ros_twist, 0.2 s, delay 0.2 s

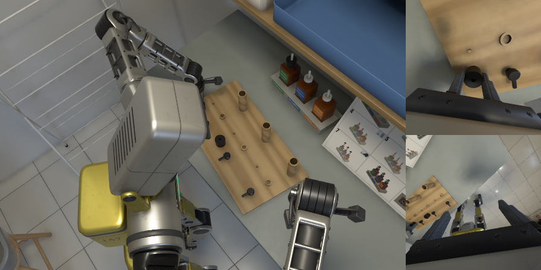R 379 -138 1209, 0 0 -100, 0 -100 0, 110. L 171 449 866, 0 0 -100, -16 -99 0, 36. Base. Camera 242 -325 2049, -6 48 -88, 98 -12 -13

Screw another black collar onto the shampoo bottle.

right_twist: {linear: {x: 0.000, y: 0.000, z: 0.000}, angular: {x: 0.00, y: 0.00, z: 0.00}}
right_gripper: {position: 0.110}
left_twist: {linear: {x: 0.056, y: 0.015, z: 0.071}, angular: {x: 0.00, y: 0.00, z: 0.46}}
left_gripper: {position: 0.023}
cmd_vel: {linear: {x: 0.000, y: 0.000}, angular: {z: 0.00}}
